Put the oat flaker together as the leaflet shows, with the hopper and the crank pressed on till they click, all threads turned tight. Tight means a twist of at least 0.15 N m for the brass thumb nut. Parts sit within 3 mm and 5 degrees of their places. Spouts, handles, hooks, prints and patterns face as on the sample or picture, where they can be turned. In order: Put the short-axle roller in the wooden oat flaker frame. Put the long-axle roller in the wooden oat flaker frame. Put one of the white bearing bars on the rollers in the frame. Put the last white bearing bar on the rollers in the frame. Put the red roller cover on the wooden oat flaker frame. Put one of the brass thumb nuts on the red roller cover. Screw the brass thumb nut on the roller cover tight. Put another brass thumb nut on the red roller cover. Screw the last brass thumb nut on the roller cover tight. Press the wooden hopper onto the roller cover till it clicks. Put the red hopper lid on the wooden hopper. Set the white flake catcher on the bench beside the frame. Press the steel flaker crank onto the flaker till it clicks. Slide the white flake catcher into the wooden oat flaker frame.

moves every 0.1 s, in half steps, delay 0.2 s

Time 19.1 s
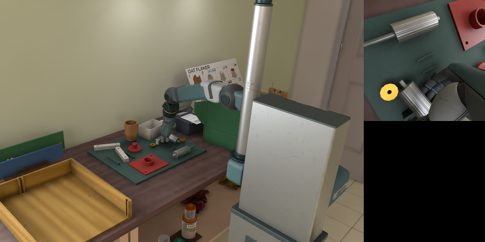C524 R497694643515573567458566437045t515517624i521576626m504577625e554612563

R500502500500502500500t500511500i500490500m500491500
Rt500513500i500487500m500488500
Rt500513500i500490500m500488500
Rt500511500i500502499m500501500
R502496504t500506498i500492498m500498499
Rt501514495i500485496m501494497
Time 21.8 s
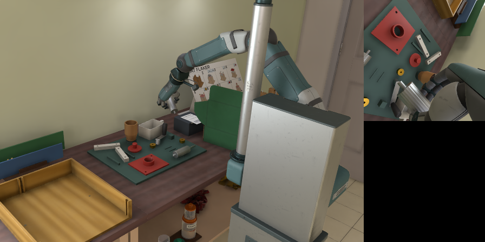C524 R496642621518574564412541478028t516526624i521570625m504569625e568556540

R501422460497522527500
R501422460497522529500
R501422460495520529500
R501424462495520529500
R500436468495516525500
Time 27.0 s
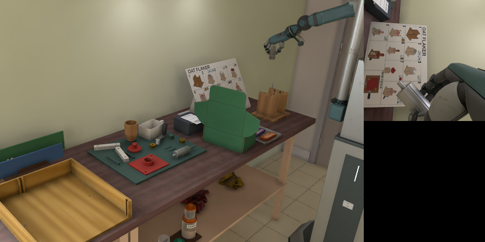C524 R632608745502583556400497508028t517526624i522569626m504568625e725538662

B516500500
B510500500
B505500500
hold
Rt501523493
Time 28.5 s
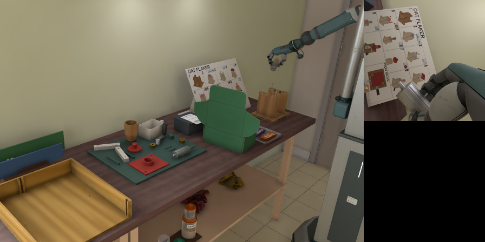C524 R640629753496590544406481529028t516526624i522569626m504568625e728541675

R504580501485522522500
R504578501485520522500
R504566501488516518500
R504548501492512513500
R504530500493508509500
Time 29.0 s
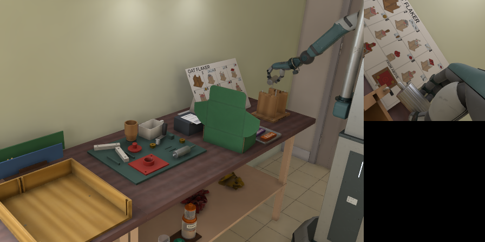C524 R640654753483594531421468552028t516526624i522569626m504568625e718549685

R504516500497506504500
R502504500498502502500
hold
hold
hold
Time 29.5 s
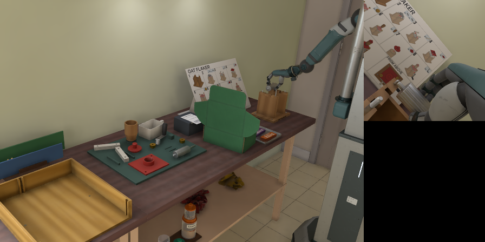C524 R640660753479594528426466558028t516526624i522569626m504568625e716552687

hold
R500498498
R500502498498502502500
R502508498
R502512500
R502514500
R502514500
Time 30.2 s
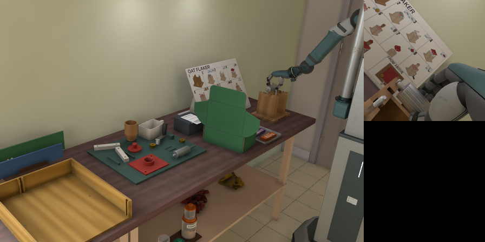C524 R640662753478594527427466559028t515526624i522569626m504568625e715553688

R502516498
R500516498
R500520500
R500520500
R500520500t505523492i498484495
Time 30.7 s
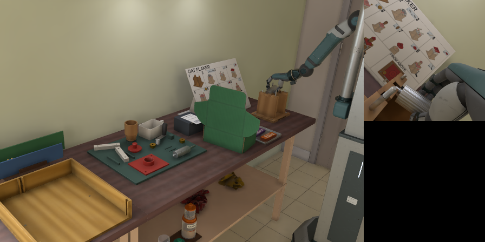C524 R640665753478594528427465558027t514526624i522568626m504569625e713554689

hold
hold
hold
R500510500
R500504500
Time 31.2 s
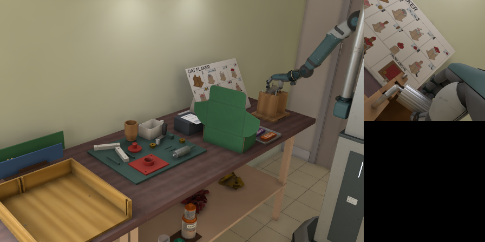C524 R640666753478593528427465558027t514527623i521569626m504569625e713555690

R500500500
R502496500
Rt506522493
hold
R500498502
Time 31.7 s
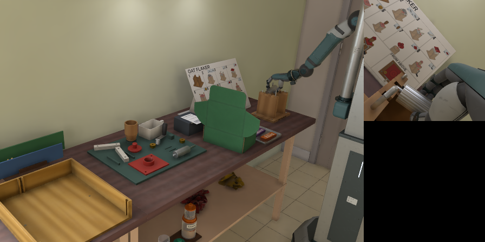C524 R640666753478594527426466558027t514527623i521569626m504569625e713555689

hold
R500498500t505520495i500485496
R498498498t505517496i500487497m500494498
R496498497t505515496i499488497m500495498
R498502496t504514497i499490498m500497499
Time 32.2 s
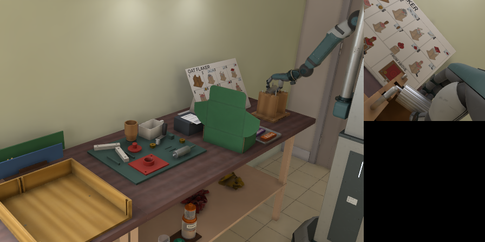C524 R640666753478594527426466558028t515526624i521569626m504569625e713554689

R500508498500500500500t504513497i499492498
R502512502t503512497
R502510502m501498499
R502504500t502511497i500493498
Rt502511498
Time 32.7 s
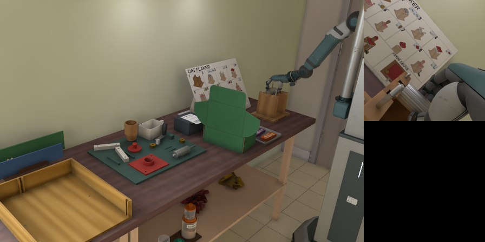C524 R640668752478594527426466558029t516525624i521569626m504568625e712556690

hold
R502498500t501510498
R502500500t501508499i499495499m500499500
Rt500503500i500498500
Rt500499500i500501500m500501500
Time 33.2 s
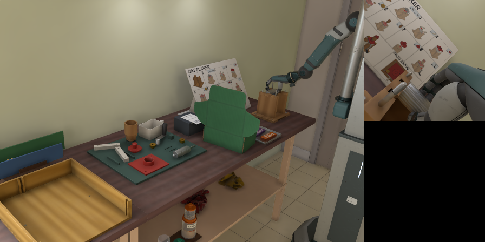C524 R640669752478594527426466558029t517524624i521569626m505568625e712556690

Rt500497500i500503500m500503500
Rt500495500i500505500m500505500
Rt499492499i500508499m500507500
Rt499495500i500506500
Ri500503500
hold
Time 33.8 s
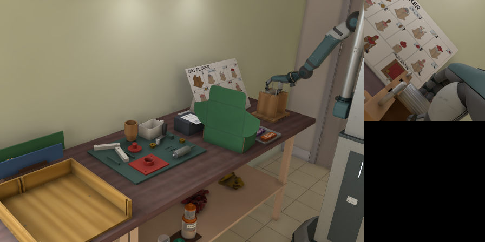C524 R640668752478594527426466558040t516519625i521575626m505574625e712556690

Rt499500500
R500494500
R502466498
R505434495500500502500m499501500
R509416495502502504500
R508410501505502505500t500499500i500501500m500502500
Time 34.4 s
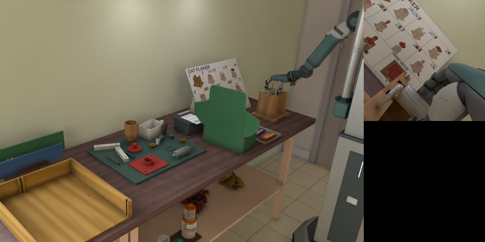C524 R640665752478594527426466558046t515516625i521578626m505577625e713554689

R507410507507502509500m500501500
R507406509507504511500
R507404509507504511500
R509406509507504509500
R509408509507502509500
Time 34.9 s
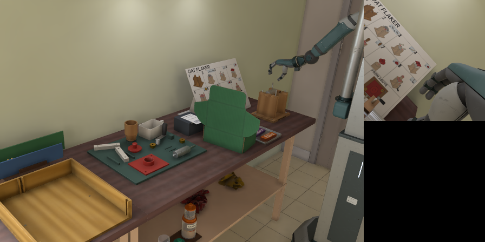C524 R642641753472591532430458558047t515516625i521578626m504578625e725543679

R507408509507502511500
R505424507507502509500
R505444505505502507500
R503464506
R502478504502500502500
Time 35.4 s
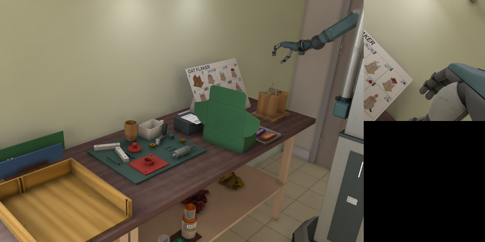C524 R643617755465585539436448557048t515516625i521578626m504578625e735537671

R502488502502500502500
hold
hold
hold
B499500500
B495500501
